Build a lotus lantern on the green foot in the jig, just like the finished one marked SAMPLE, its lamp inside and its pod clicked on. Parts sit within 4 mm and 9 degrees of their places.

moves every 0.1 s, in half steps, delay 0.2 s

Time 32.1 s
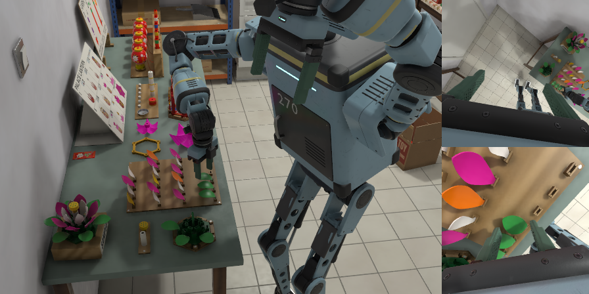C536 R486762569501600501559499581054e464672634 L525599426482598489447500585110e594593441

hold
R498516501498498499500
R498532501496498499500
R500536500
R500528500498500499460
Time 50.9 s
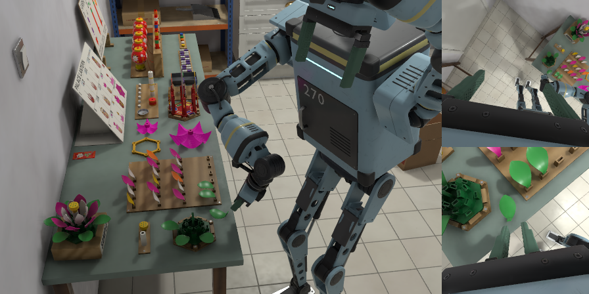C536 R511764528452585520536499593023e495689578 L546598439483598490447500585110e615592455

hold
hold
R497506503499498502500
R493514504499496502500
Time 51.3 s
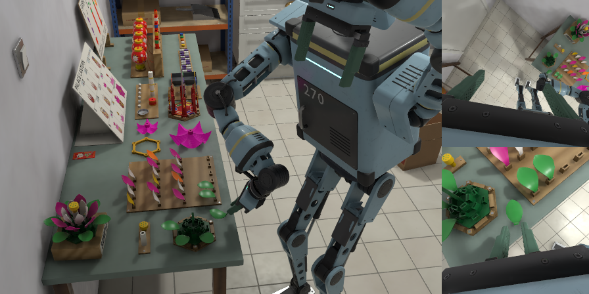C536 R509765526444580522536499593023e499690572 L546598439483598489447500585110e615592455

R488520507
R484524506
R486522507
R489516503
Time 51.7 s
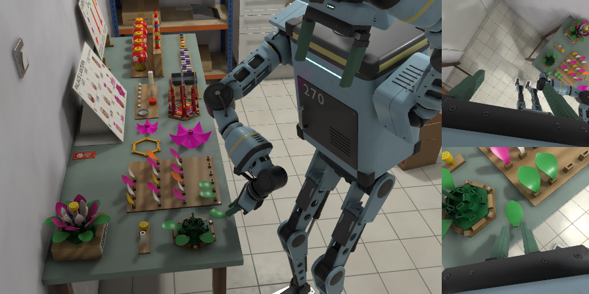C536 R507768527443580521535500594023e499690573 L546598439483598489447500585110e615592455

R493508502
R496504501
hold
hold
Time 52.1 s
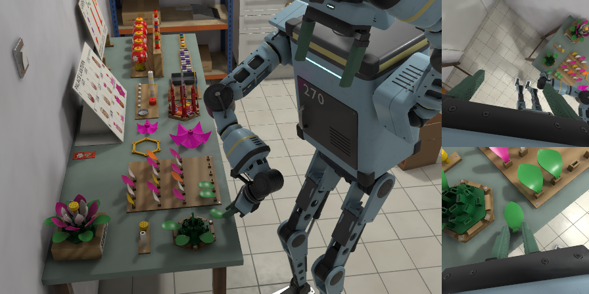C536 R505771528443580521535499594023e499692574 L546598439483598489447500585110e615592455

R500500500500500500477
hold
hold
hold
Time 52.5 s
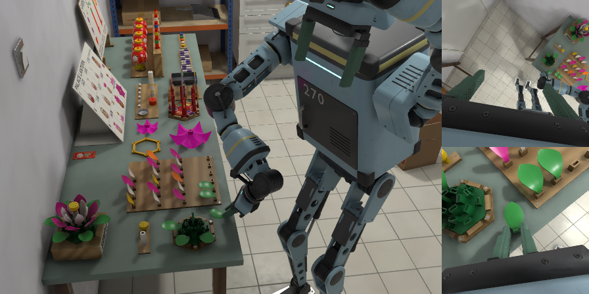C536 R505771528443580521535499594010e499692574 L546598439483598489447500585110e615592455

R500498500
R500494500
R500488500
R500482500
R500480500
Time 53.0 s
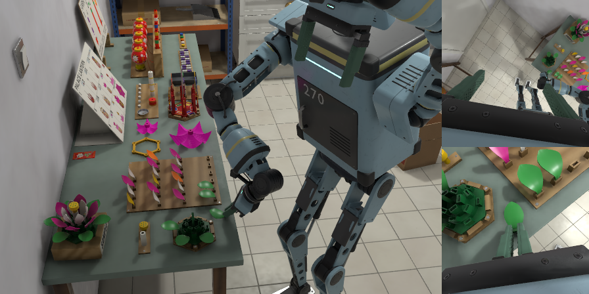C536 R505771528443580521534499594009e499691574 L546598439483598489447500585110e615592455

R500486500
hold
hold
hold
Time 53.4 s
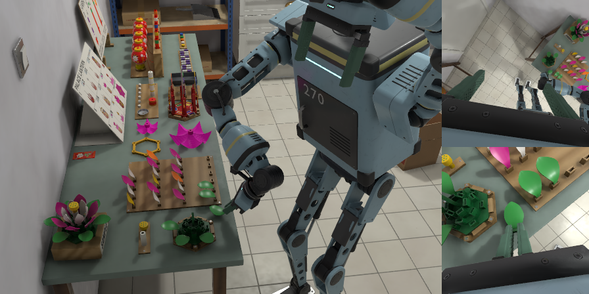C536 R505767528443580521535500594009e498690575 L546598439483598489447500585110e615592455

R499462504497504497500
R496428514493512488500e461442521
R489426541480532466500e434438576
R487446565467552444500e429470643
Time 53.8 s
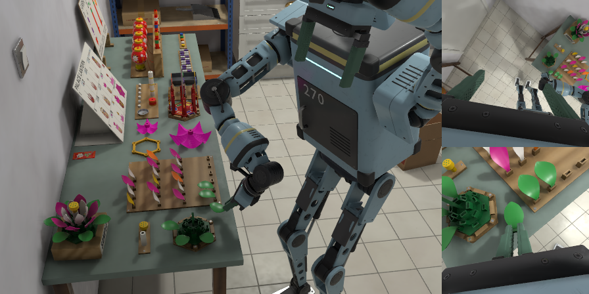C536 R504759529447582521538501593009e494684577 L546598439483598489447500585110e615592455

R483468574458560439500e445504684
R477480571452560446500
R478490567447558451500
R475492564441560457500
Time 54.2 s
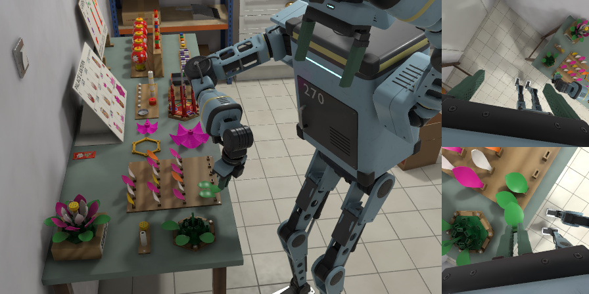C536 R501751541486598511568502573009e484681601 L546598439483598489447500585110e615592455

R472492561437560465500
R468490560435556472500
R464488557435554481500
R466490551441548489500
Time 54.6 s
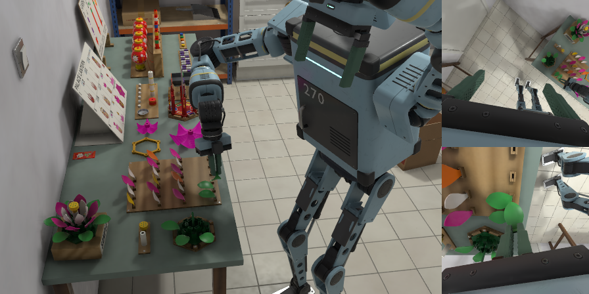C536 R495749556510592462595502531009e490681652 L546598439483598489447500585110e615592455

R470492544450542495500
R471494538457538499500
R472494536458534501500
R478498529468526502500
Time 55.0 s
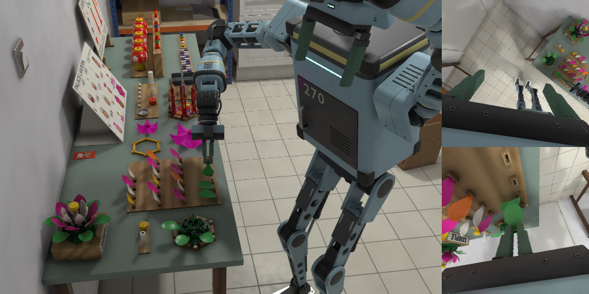C536 R489747565499573431600503501009e500676670 L546598439483598489447500585110e615592455

R487504519479516501500
R491506510485510502500
R491506510489510503500
R493506511489510503500
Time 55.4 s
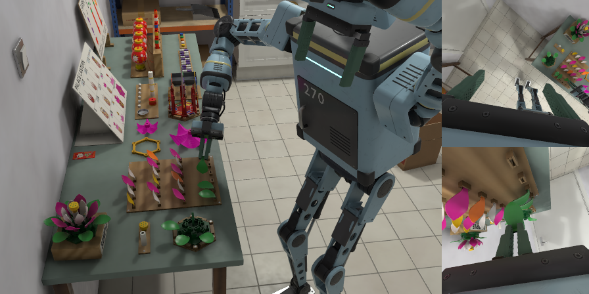C536 R485747570486557419599502484009e508674678 L546598439483598489447500585110e615592455

R493506513489510503500
R491508512489510503500
R491508512489512503500
R491506512489512503500
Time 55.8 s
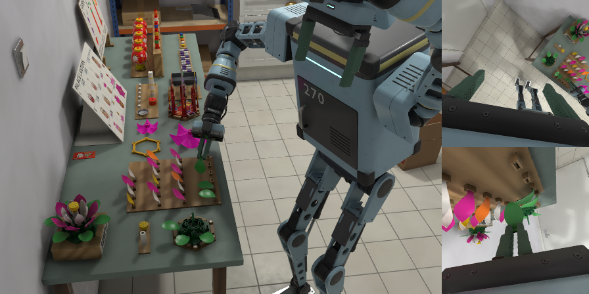C536 R483748573479550416597502477009e515680681 L546598439483598489447500585110e615592455

R490506514489510503500
R490506514489510503500
R491506512487510503500
R491516512489510503500
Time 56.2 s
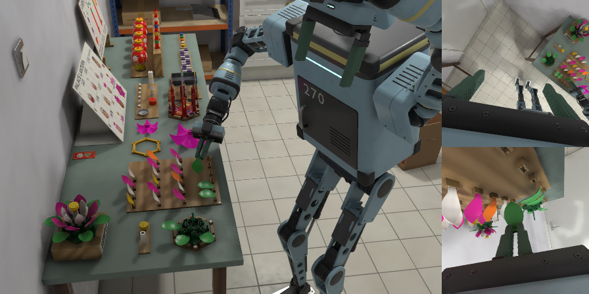C536 R481750575471542414595502469009e523687683 L546598439483598489447500585110e615592455

R493536511491510504500
R496544507493508502500e518534488
R497526503496504501500e502516492
hold
